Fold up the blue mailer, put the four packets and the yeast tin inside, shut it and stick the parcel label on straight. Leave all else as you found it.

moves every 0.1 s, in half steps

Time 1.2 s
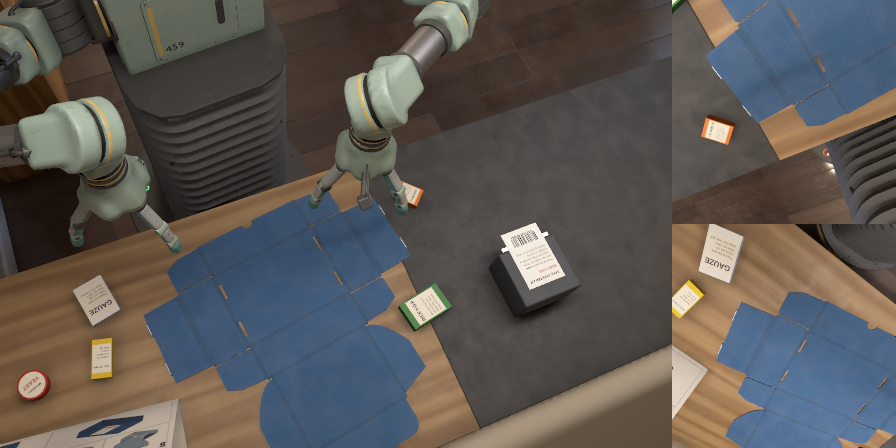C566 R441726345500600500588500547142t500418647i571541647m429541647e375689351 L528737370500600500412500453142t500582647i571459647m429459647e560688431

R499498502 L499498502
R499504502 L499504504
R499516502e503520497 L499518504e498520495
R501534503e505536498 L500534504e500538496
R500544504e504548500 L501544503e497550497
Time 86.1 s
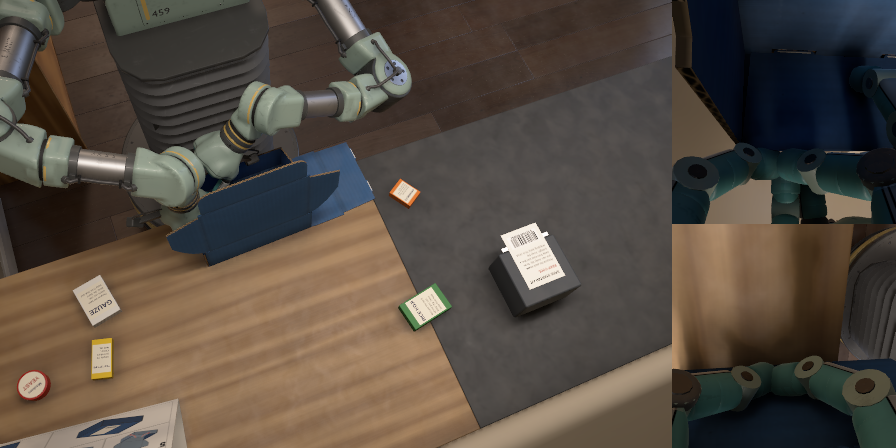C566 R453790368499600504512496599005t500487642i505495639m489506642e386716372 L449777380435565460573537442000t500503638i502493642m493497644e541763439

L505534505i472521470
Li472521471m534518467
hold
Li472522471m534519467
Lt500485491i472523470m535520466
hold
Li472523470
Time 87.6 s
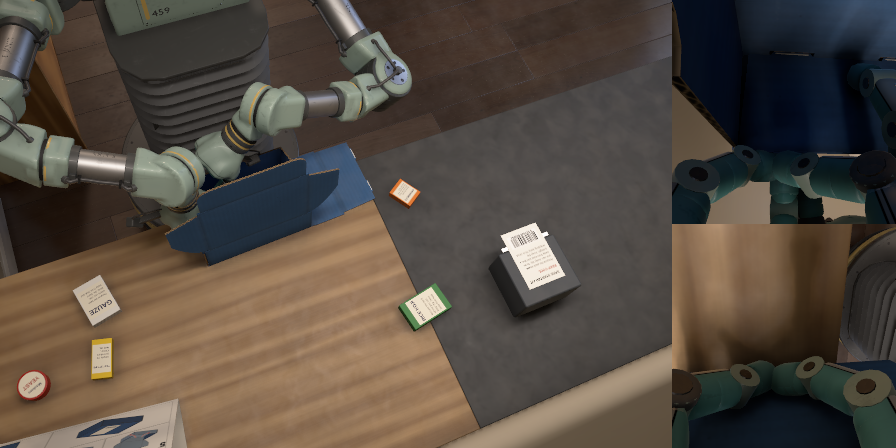C566 R453790368498600504512496599007t500487643i505497640m487505644e386716372 L449777380435565460573537442000t500500638i501492643m493496645e542764439

Ri495504499m505495498
Rt500503499i495503499m505496498
Rt500505498i494502498m507495497
Rt500504499m507496498
R496512499i494501499
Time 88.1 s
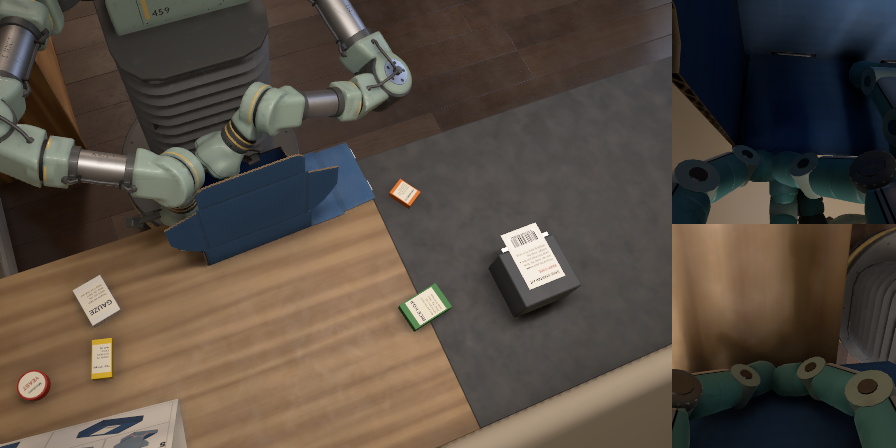C566 R453790368498600505512496599007t500487643i505497640m486505644e386717372 L449777380435565460573537442000t500500638i501492643m492495645e542764439

R496516499
R496520499t500505498i493500498m508496497
R496520499i493499497
R496520499i492499497
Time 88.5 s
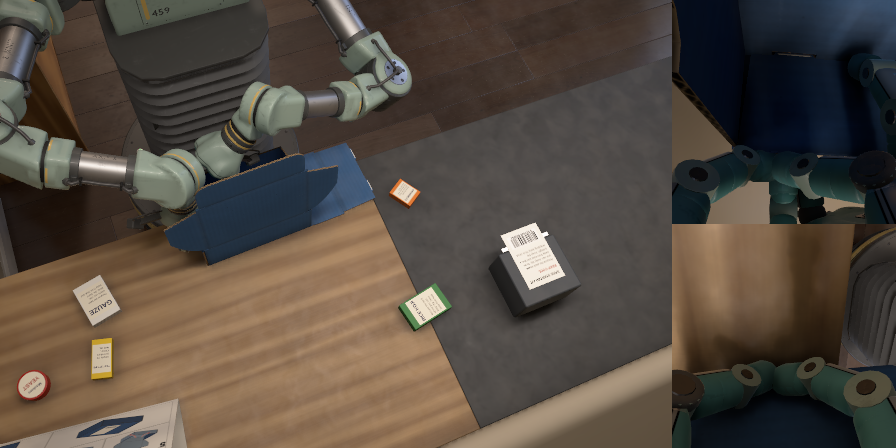C566 R453792368498600505512496599007t500487644i505497640m486505645e386718372 L449777380435565460573537442000t500500638i501491643m492495645e542764439

R496520499m509496497 L501532502
Ri492498497 L501536502
Ri492498496m508497497 L501540504
L501542504
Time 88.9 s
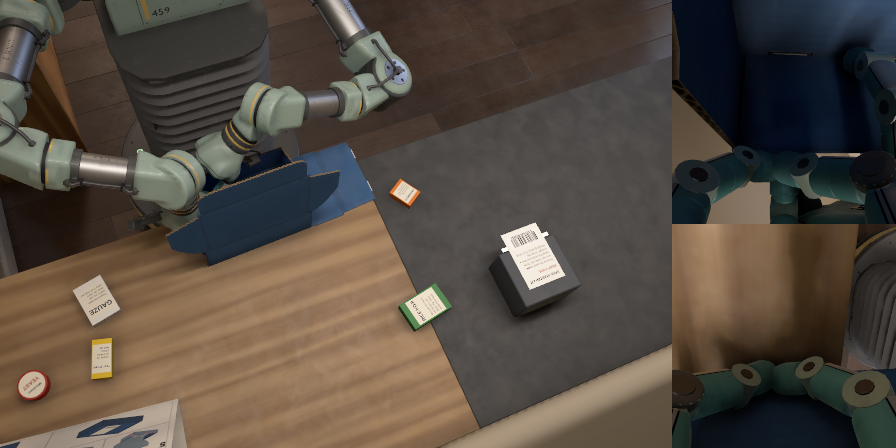C566 R453793368499600504512496599007t500487644i505497641m487505645e386718372 L449777380435565460573536442000t500500638i501491643m492496645e542764439

Ri492498496m508497498 L501546504
L501548504
Rm509498498 L501548504
L500548506t500488492m537520464
